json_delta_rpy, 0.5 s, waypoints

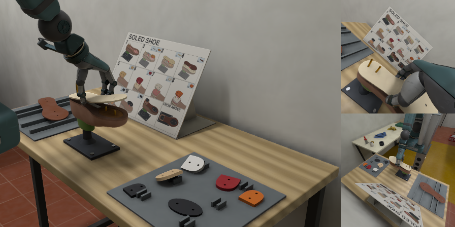R 1 459 946, -5 -3 -100, -2 100 -3, 49, tips 16 13 125, 22 77 125, 4 78 125. Base. Camera 891 -72 1306, -69 62 -37, 67 74 0

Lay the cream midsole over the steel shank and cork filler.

{"arm": {"position": {"x": 0.6, "y": 0.0, "z": 0.7}, "rotation": {"roll": -0.3, "pitch": -0.3, "yaw": 0.0}, "grip": 0.32, "thumb": {"thumb_x": -2.1, "thumb_y": 13.7, "thumb_z": -1.9}, "index": {"index_x": -0.1, "index_y": -10.2, "index_z": -1.0}, "middle": {"middle_x": 0.0, "middle_y": -2.9, "middle_z": 0.3}}, "base": {"forward": -0.1, "left": 0.0, "turn_left": 0.0}}
